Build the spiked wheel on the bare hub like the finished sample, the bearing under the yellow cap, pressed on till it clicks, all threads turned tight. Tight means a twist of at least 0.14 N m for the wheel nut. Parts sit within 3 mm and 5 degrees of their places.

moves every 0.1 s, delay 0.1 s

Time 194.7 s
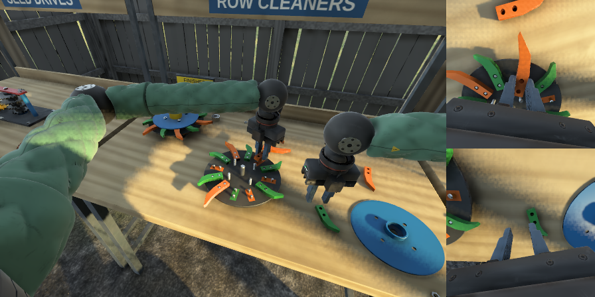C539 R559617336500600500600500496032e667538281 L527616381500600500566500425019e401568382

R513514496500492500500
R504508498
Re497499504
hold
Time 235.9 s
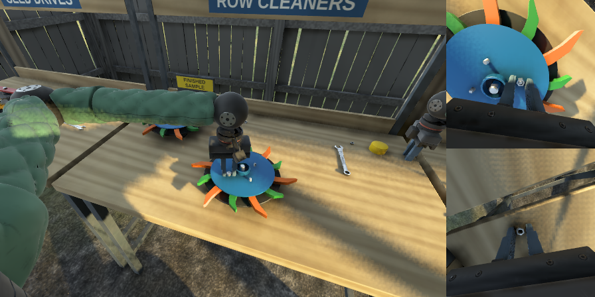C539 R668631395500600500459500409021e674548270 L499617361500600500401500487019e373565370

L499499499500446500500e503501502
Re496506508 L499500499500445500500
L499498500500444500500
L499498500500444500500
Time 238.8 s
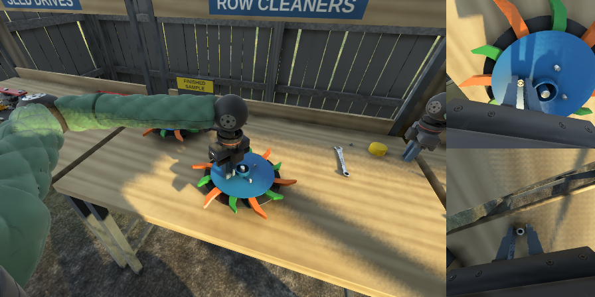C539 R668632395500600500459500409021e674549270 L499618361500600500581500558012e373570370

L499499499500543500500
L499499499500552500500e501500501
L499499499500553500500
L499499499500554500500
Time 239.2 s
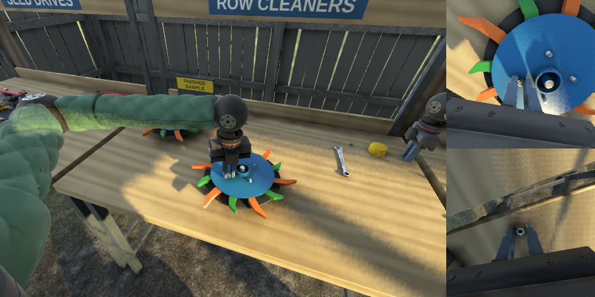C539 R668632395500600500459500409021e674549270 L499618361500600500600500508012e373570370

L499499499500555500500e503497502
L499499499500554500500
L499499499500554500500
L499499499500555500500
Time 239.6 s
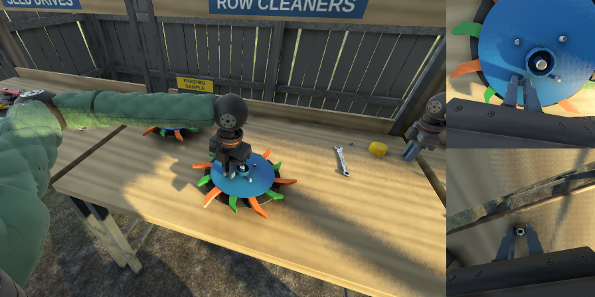C539 R668632395500600500459500409021e674549270 L499618361500600500581500441012e373568370

L499499499500555500500e501499501
L499499499500554500500
L499499499500554500500
L499499499500554500500e501500501
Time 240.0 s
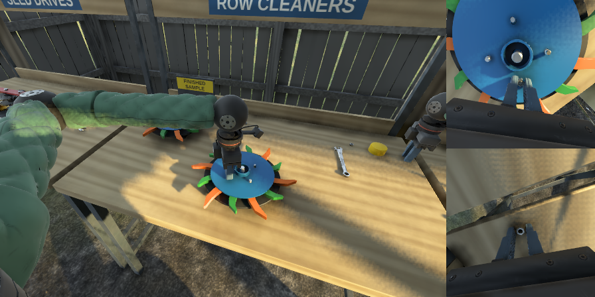C539 R668632395500600500459500409021e674549270 L499619361500600500502500400012e373568370

L499499499500554500500
L499499499500553500500
L499499499500554500500e504497502
L499499499500554500500
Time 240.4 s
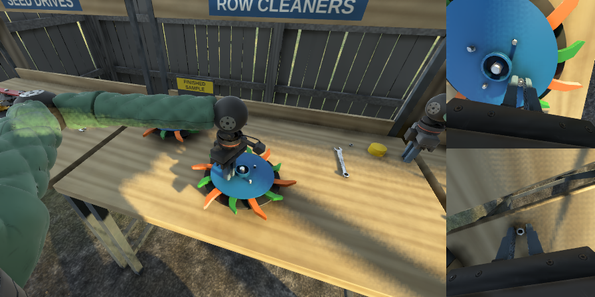C539 R668633395500600500459500409021e674549271 L499619361500600500436500423012e373568370

L499499499500555500500
L499499499500554500500
L499499499500554500500e502500501
L499499499500553500500
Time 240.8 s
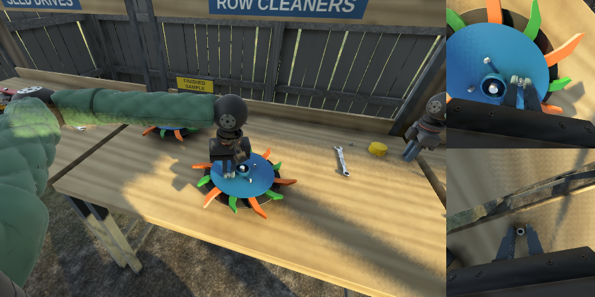C539 R668632395500600500459500409021e674548270 L499618361500600500400500504012e373566370

L499498499500554500500
L499498499500554500500e503498502
L499498499500551500500
L499498499500538500500
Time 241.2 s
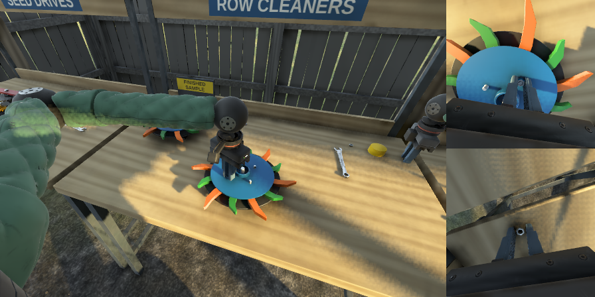C539 R668633395500600500459500409021e674549270 L499620361500600500427500568012e373566370

L499498499500523500510
L499498499500511500507
hold
hold
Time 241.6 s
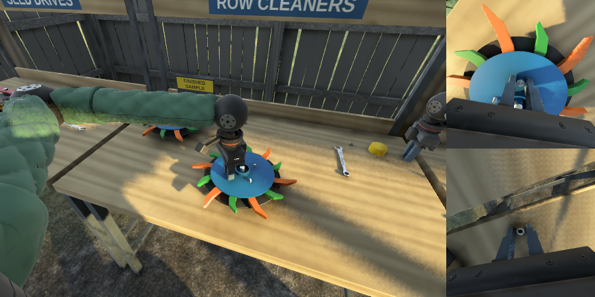C539 R668632395500600500459500409021e674548270 L499618361500600500469500595022e373564370

L499499500500496500500
L499499500500476500500
L499499500500456499500e501502500
L499499499500447499500
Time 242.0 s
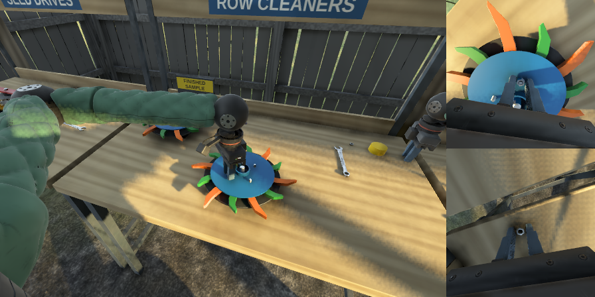C539 R668632395500600500459500409021e674549270 L499618361500600500455500589019e373564371

L499499499500445500500
L499500499500445500500e505504502
L499499499500444500500
L499499499500445500500
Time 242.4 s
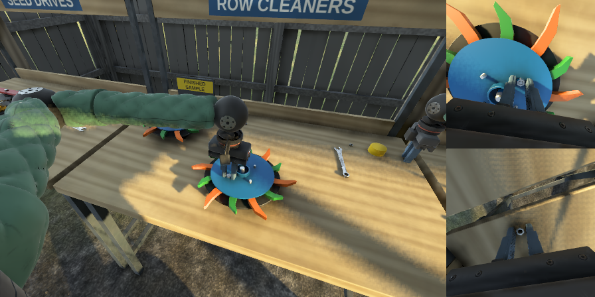C539 R668633395500600500459500409021e674549271 L499619361500600500408500538019e373566370

L499498500500444500500
L499499499500445500500e502504501
L499499499500445500500
L499499499500444500500e502503501
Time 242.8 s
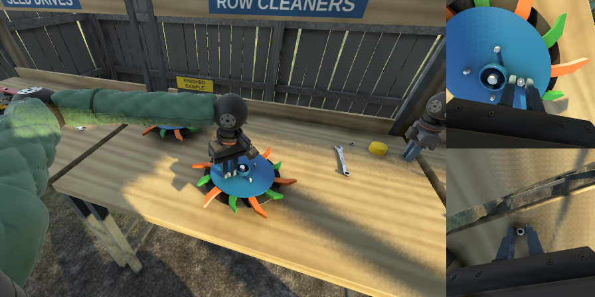C539 R668631395500600500459500409021e674548270 L499618361500600500409500458019e373566370

L498499499500445500500
L499498500500444500500
L499499499500444500500e501505501
L499499499500445500500
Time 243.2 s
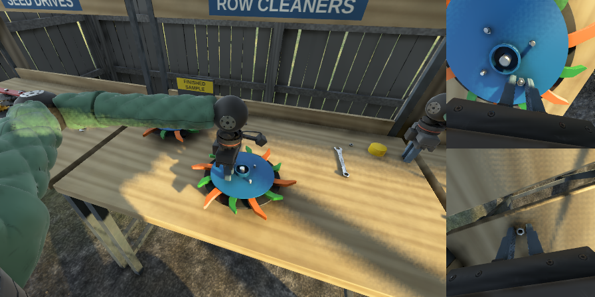C539 R668633395500600500459500409021e674549271 L499619361500600500482500402019e373568370

L499499499500444500500e501503501
L499499499500445500500
L499499500500445500500
L499499500500444500500e501505501
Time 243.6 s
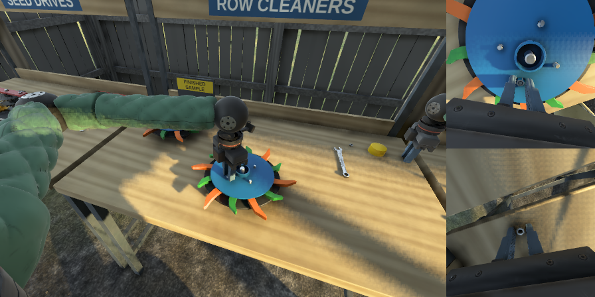C539 R668633395500600500459500409021e674549271 L499619361500600500560500420019e373569370

L499499499500445499500
L499498499500445499500e502504500
L499498499500444500500
L499499499500445500500e503504501
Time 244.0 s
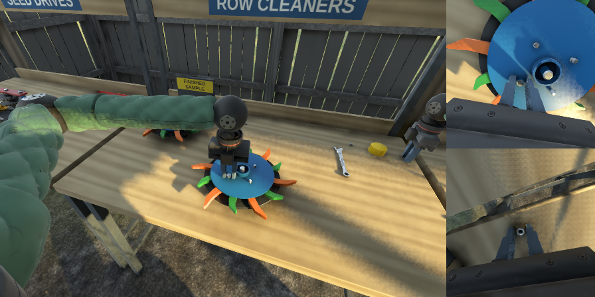C539 R668633395500600500459500409021e674549270 L499619361500600500600500491019e373570370

L499500499500448500500
L499499500500468500500
hold
hold
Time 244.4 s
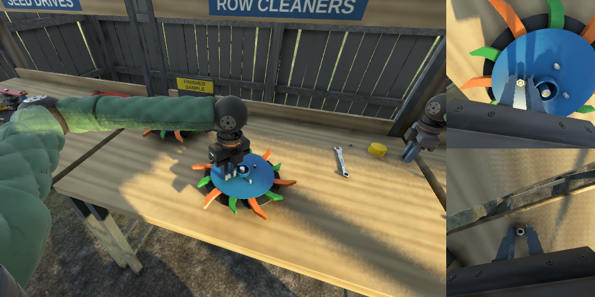C539 R668633395500600500459500409021e674549271 L499619361500600500583500556019e373572370

hold
L498499499500500500481
hold
hold
hold
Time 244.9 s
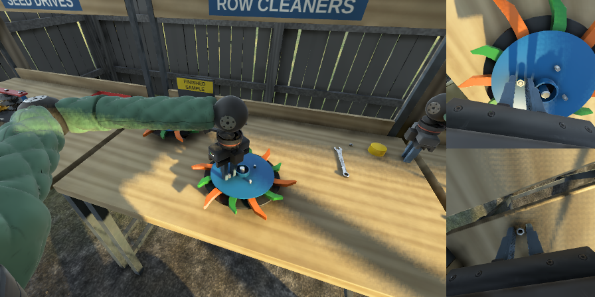C539 R668633395500600500459500409021e674549271 L498619361500600500582500558014e373572370

hold
hold
L499498499501512500500
L499499499501534500500e503497502
L499499499500549500500
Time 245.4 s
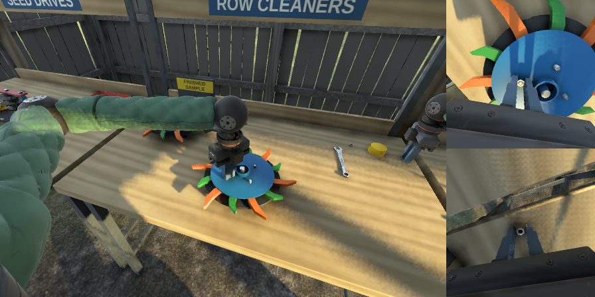C539 R668633395500600500459500409021e674549270 L498619361500600500586500552013e373571370

L499499499499554500500
L499499499500554500500
L499499499500554500500e501499501
L499499499500553500500
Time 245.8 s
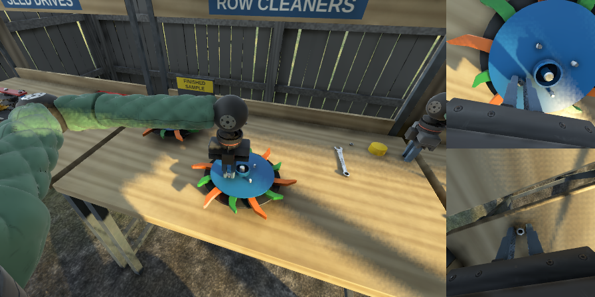C539 R668632395500600500459500409021e674549270 L498618361500600500597500477012e373570370

L499499499500554500500
L499499499500554500500e502497502
L499498499500555500500
L499498499500554500500
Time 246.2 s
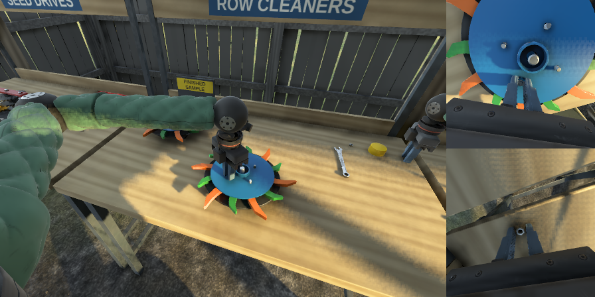C539 R668632395500600500459500409021e674549271 L499619361500600500550500414012e373568370

L499498499500554500500
L499498499500554500500e502500501
L499498499500554500500
L499499499501554500500
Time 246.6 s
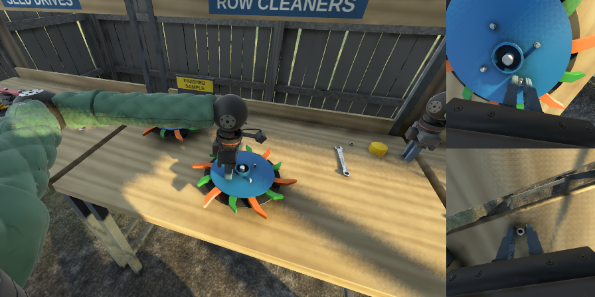C539 R668632395500600500459500409021e674548270 L499618361500600500482500402012e373567370

L499499499501555500500e503497502
L499498499500554500500
L499498499500554500500
L499498499500553500500
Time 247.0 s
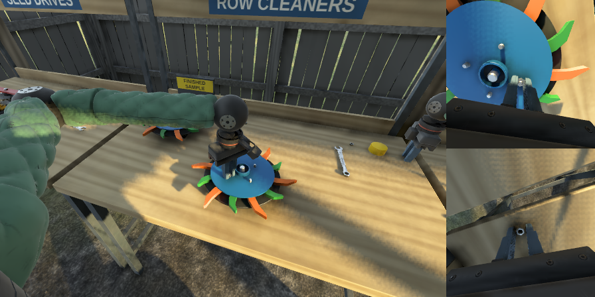C539 R668632395500600500459500409021e674549270 L499618361500600500416500446012e373566370

L499498499500554500500e501500501
L499498499500554500500
L499498499500554500500e501499501
L499498499500553500500
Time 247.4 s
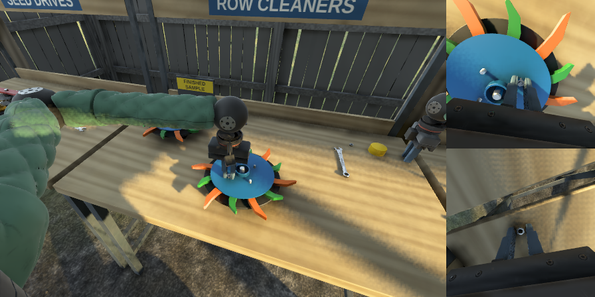C539 R668633395500600500459500409021e674549270 L499619361500600500406500534012e373566370

L499498499500554500500
L499498499500546500500e503497502
L499498499500529500500
L499498499500515500510
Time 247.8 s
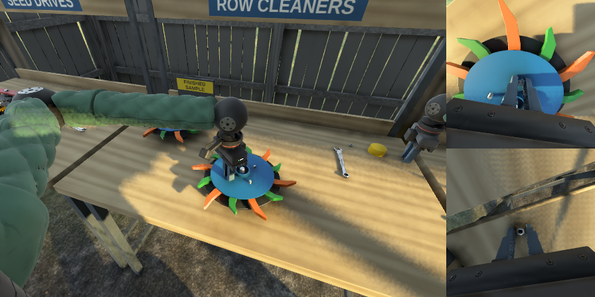C539 R668633395500600500459500409021e674549270 L499620361500600500450500587012e373565370

L498498499500506500507
hold
hold
L499499499500488500500
